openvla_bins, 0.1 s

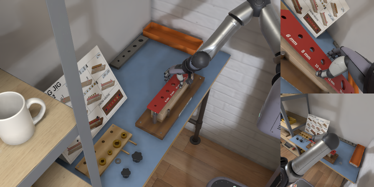R 149 -46 1367, -1 67 74, -85 -40 35, 51, tips 13 6 105, 17 70 105, 3 70 105, -11 70 102. Base. Camera 1113, 0 -67 -74

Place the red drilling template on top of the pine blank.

128 129 128 128 128 127 116 128 128 128 128 128 128 128 128 128 128 128 128 128 128 128
